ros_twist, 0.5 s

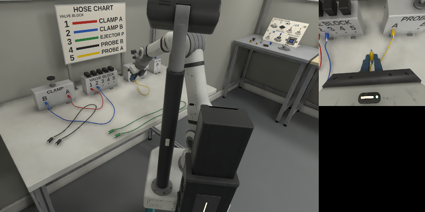R 539 389 949, 33 40 -86, 78 -63 1, 12. Base. Camera -629 168 1513, 84 3 -54, 8 -99 7

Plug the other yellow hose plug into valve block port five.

twist: {linear: {x: -0.019, y: 0.148, z: -0.066}, angular: {x: 0.00, y: 0.01, z: -0.06}}
gripper: {position: 0.000}
cmd_vel: {linear: {x: 0.000, y: 0.000}, angular: {z: 0.000}}
